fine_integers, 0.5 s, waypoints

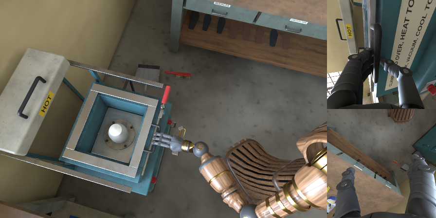R 438 -367 1299, 0 0 -100, 0 100 0, 126, tips 0 -75 145, 23 74 147, 0 74 147, -23 74 147. L 467 608 902, 67 67 -32, -22 -22 -95, 1, tips 0 3 142, 23 -15 150, 0 -16 148, -23 -15 148. Camera 290 682 1962, 27 -17 -95, -49 -87 1
43780,-36721,129939,-1,-31385,39,12610,0,-7529,14510,2303,7361,14675,0,7361,14675,-2303,7361,14675,46677,60809,90196,-17816,7367,-5353,150,0,308,14170,2303,-1489,15007,0,-1612,14844,-2303,-1520,14839

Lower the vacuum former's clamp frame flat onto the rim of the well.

43538,-36987,129973,3,-31413,0,12610,0,-7528,14510,2303,7361,14675,0,7361,14675,-2303,7361,14675,46095,52426,92907,-18470,7658,-5116,7157,0,4603,14493,2303,-4671,14576,0,-4948,14603,-2303,-4743,14586
